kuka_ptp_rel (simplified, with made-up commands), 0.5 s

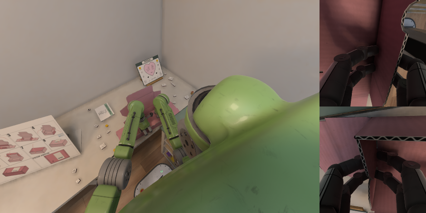R joints 20 -36 57 85 29 -110 -69, 414 -351 24, 22 -20 -96, 14 98 -17, 0, tips 18 -3 141, 18 13 146, -18 7 143, -18 -8 144. L joints -47 11 50 33 54 -127 92, 372 -171 16, -20 0 -98, -98 2 20, 0, tips 18 16 145, 18 3 141, -18 -1 142, -18 12 145. Torso joints 746. Base. Head -41 54. Camera 83 -47 743, 44 -38 -81, -66 -75 0

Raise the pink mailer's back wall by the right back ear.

R: PTP_REL {A1 0.00, A2 0.05, A3 -0.04, A4 -0.09, A5 -0.06, A6 0.10, A7 -0.05}
R: SET_thumb({thumb_x 0.0, thumb_y 5.6, thumb_z -0.9})
